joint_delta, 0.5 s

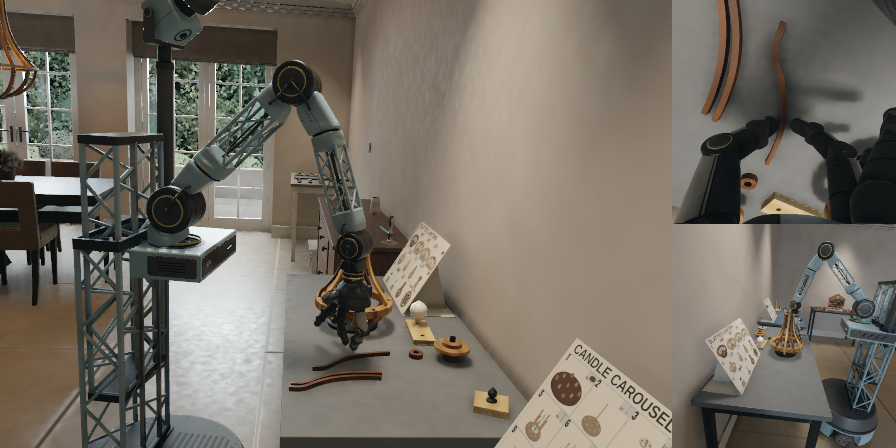R joints 1 38 -8 123 16 20 -152, 592 -69 61, 0 0 -100, -64 77 0, 15, tips 0 -20 175, 30 125 157, 0 18 178, -30 123 159. Torso joints 493. Base. Camera 655 -1475 674, -8 98 -20, 99 10 5

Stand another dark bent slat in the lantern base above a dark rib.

R508517510498501483499499t500500500i500500500m500500500r500503498 B500500500
